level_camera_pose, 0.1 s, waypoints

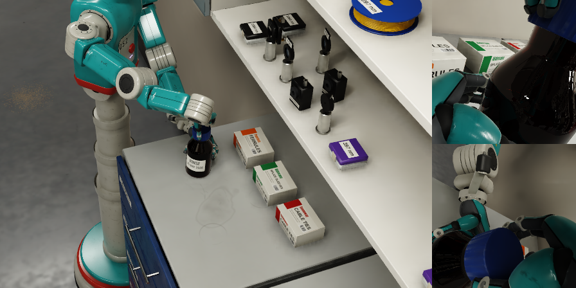R -14 1219 1393, 0 100 1, 19 -1 98, 39, tips 10 8 82, 17 57 83, 4 58 83, -7 28 37, -14 28 34. L -12 1304 1400, -10 26 -96, -99 0 10, 63, tips 15 12 80, 15 -61 83, 4 -60 84, -7 -60 81, -17 -56 72. Camera 1362, 1 67 74, 100 -2 0
R496805598500600501519499598039t500500500i500500500m500500500r500500500l500500500 L497826600490526404401500510063t500500500i500500500m500500500r500500500l500500500

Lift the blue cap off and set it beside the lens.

R497805598500600500519500598024t503537485i498481497m500482496 L497827600490526404401500510048t495455498i499531494m499524493r499509500l500502500
